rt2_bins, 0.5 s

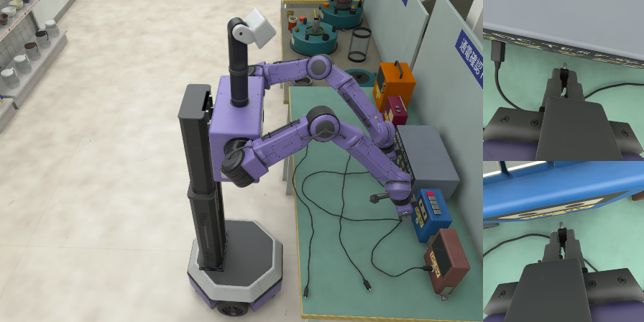R 661 -221 51, 39 1 -92, 3 -100 0, 12. L 656 31 50, 39 2 -92, 4 -100 0, 12. Base. Camera 165 -1091 1204, -7 70 -71, 100 8 -2

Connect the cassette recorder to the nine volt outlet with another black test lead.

0 141 129 128 128 128 128 255 141 128 128 128 128 128 255 128 128 128
